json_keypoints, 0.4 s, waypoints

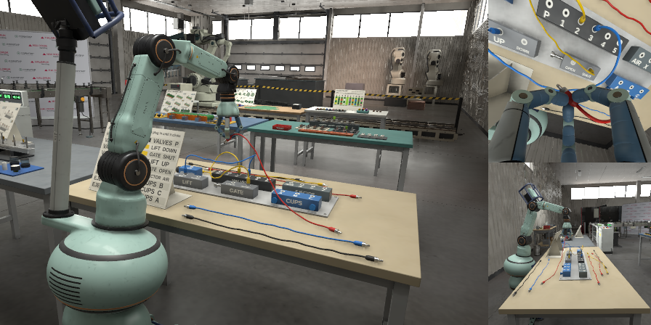R 433 -113 243, -1 -5 -100, -11 -99 5, 10, tips 0 -10 130, 13 5 133, -13 5 133. Base. Camera -808 -748 510, 88 40 -25, 42 -91 3
{"arm": {"points": [434.5, -106.5, 363.0, 435.0, -98.1, 242.4, 431.6, -127.9, 244.0], "thumb": [0.0, -10.5, 130.1], "index": [13.3, 5.3, 132.9], "middle": [-13.1, 5.3, 132.9]}, "base": [0.0, 0.0, 0.000]}

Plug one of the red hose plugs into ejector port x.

{"arm": {"points": [433.6, -106.8, 363.0, 434.5, -103.0, 242.7, 432.2, -122.9, 243.7], "thumb": [0.0, -11.5, 131.1], "index": [2.3, 4.3, 125.9], "middle": [-2.2, 4.3, 125.9]}}
